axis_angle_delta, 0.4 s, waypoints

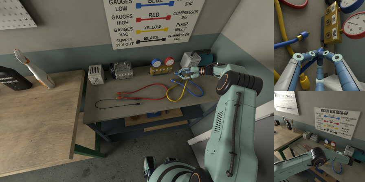R 679 -101 48, 38 74 -56, 90 -14 42, 5, tips 0 -12 147, 4 2 144, -12 9 147. Base. Camera 44 214 667, 58 3 -82, 6 -100 0

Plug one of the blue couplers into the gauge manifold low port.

position: -0.1 -0.1 0.7; rotation: 0.13 0.73 0.67 0.2; gripper: 0.0; thumb: 0.0 0.8 -0.4; index: -0.7 -0.3 -0.4; middle: 1.2 -0.9 -0.7
base: 0.0 0.0 0.0
